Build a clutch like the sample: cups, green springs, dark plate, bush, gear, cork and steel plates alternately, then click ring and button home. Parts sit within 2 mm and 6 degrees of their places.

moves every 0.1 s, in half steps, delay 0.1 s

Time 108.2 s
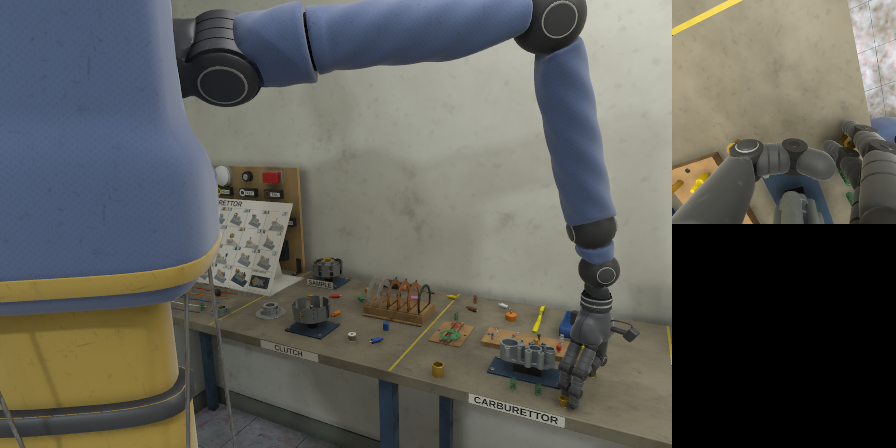C513 R632648495501600503418502443022t500531624i515587678m485565678e587460472

Rt500499498
Rt500499496i500507498
Rt500499497
hold
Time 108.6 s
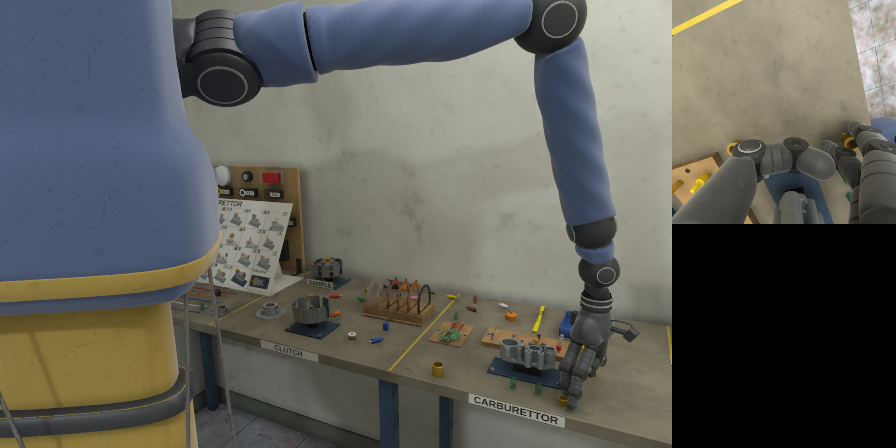C513 R632648495501600503418502443023t500531623i515594676m485559678e587460472

hold
Rt500500501
Rt500500502
hold
Rt500501502
Rt500501502
hold
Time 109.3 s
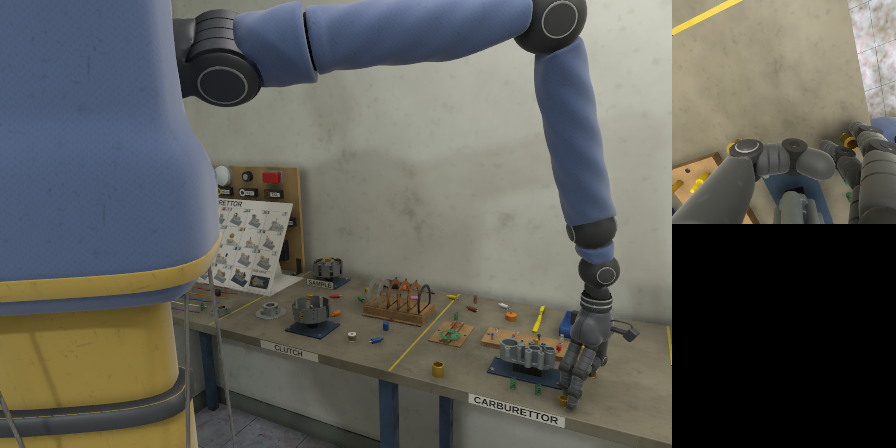C513 R632648495501600503418502443023t500531624i515595676m485559678e587460472

Rt500499498
R498494498t500499497
R500480496500504500500
R500466494500510500500
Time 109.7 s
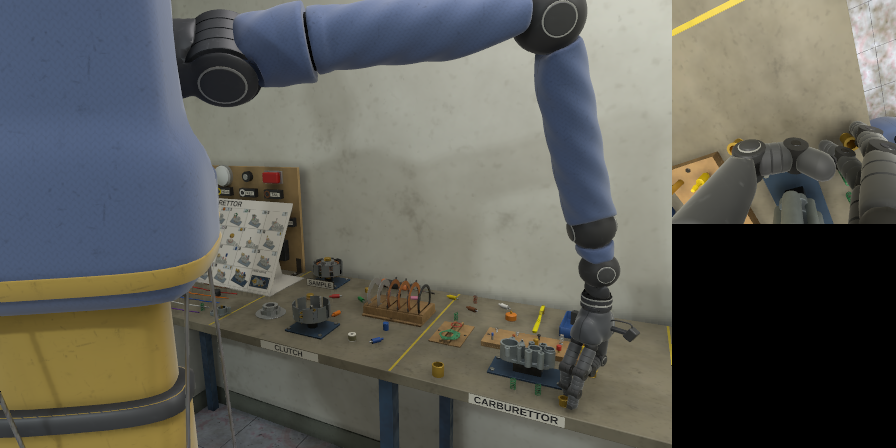C513 R632647495501600503418502443023t500531623i515595676m485559678e587459472

R500462492500512500500
R500466492500510500500t500500501
R498480496500506502500
Rt500500502
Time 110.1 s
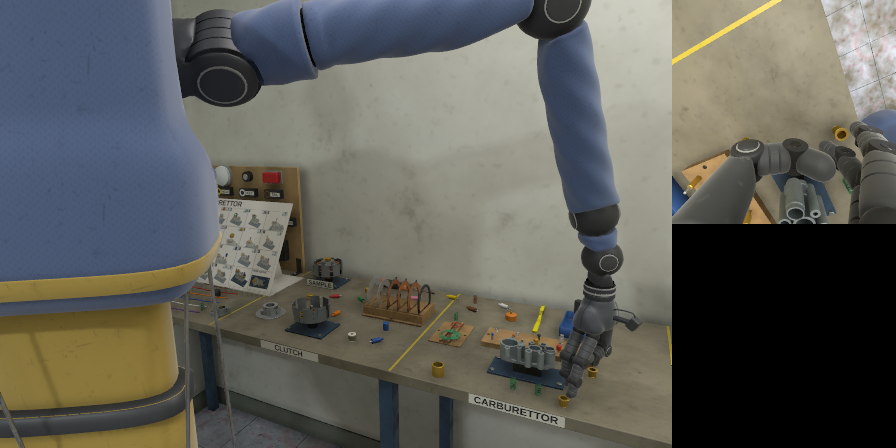C513 R632640494501600503414502450023t500531623i515595676m485559678e586454467

Rt500501502
Rt500501502
hold
R496498498t500499498
